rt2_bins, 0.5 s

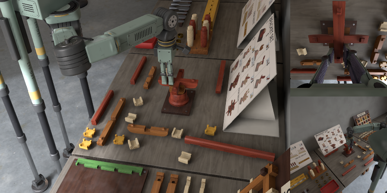R 609 102 120, 1 0 -100, 29 -96 0, 27. Base. Camera 1211 -899 939, -46 64 -61, 84 53 -8

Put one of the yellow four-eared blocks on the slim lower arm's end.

0 128 128 138 128 128 128 179 128 128 128
